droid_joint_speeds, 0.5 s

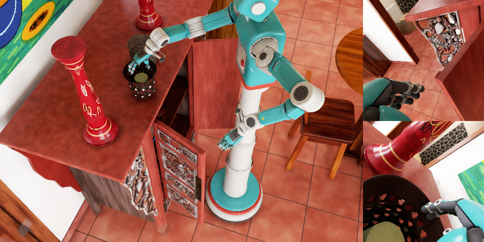R joints 64 14 -45 71 31 -70 25, 489 -49 961, 18 4 -98, 96 22 18, 63, tips 10 -7 81, 16 68 82, 4 69 83, -6 27 44, -14 26 40. L joints 46 111 -93 131 24 -16 99, 205 290 857, 6 -39 -92, -92 -39 11, 63, tips 10 8 81, 14 -69 82, 3 -70 83, -8 -70 80, -19 -69 68. Torso joints 747. Camera 478 1010 2014, -8 -59 -81, -98 19 -4

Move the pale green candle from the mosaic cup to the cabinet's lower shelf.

[-0.17, -0.01, -0.04, -0.09, -0.10, 0.23, 0.01, 0.00, 0.000, 0.000, 0.000, 0.000, 0.000, 0.000, 0.000, 0.000, 0.000, 0.000, 0.000, 0.000, 0.000, 0.000, 0.000, 0.00, 0.00, 0.00, 0.00, 0.00, 0.00, 0.00, 0.00, 0.000, 0.000, 0.000, 0.000, 0.000, 0.000, 0.000, 0.000, 0.000, 0.000, 0.000, 0.000, 0.000, 0.000, 0.000, 0.000]
